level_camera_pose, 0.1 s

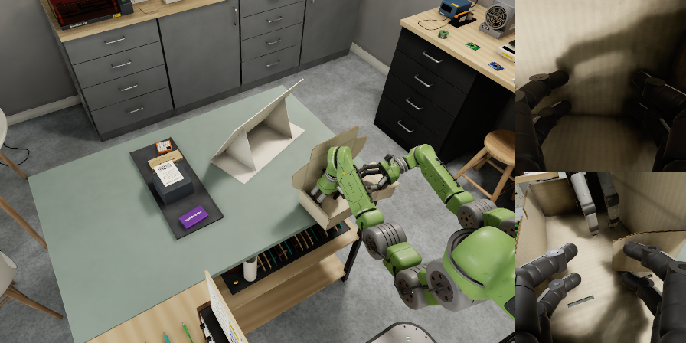R 417 1169 980, -89 36 -26, -26 6 96, 46, tips 18 -31 147, 18 32 147, -18 31 146, -18 -30 147. L 270 1195 930, -6 99 11, -83 1 -55, 65, tips 19 41 146, 18 -40 147, -18 -40 146, -18 41 147. Base. Camera 2075, 1 75 67, 100 -1 0
R604792495411536474474506596046t500500500i500500500m500500500r500500500 L567799482494599511417501445065t500500500i500500500m500500500r500500500 B500500500

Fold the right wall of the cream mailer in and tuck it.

R598793492410536474474504596044t500501500i500498500m500499500r500499501 L568804482493599510417500444071t500497501i500492502
